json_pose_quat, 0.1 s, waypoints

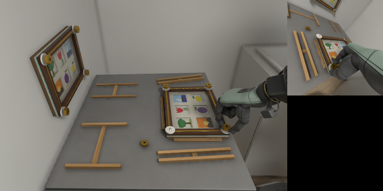R 377 259 834, 2 0 -100, 100 -6 2, 12, tips 19 35 149, 21 78 150, 8 54 84, -14 50 75. Base. Camera 186 765 1306, 63 -52 -58, -66 -75 -4
{"arm": {"position": [0.377, 0.259, 0.834], "rotation": [0.008, 0.728, 0.686, 0.009], "gripper": 0.012, "thumb": [0.019, 0.035, 0.149], "index": [0.021, 0.078, 0.150], "middle": [0.008, 0.054, 0.084], "ring": [-0.014, 0.050, 0.075]}, "base": [0.000, 0.000, 0.000]}

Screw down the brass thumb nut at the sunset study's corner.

{"arm": {"rotation": [0.011, 0.730, 0.683, 0.010], "gripper": 0.007, "thumb": [0.003, 0.040, 0.148], "index": [0.037, 0.074, 0.149], "middle": [0.008, 0.054, 0.082], "ring": [-0.014, 0.050, 0.074]}, "base": [0.000, 0.000, -0.001]}
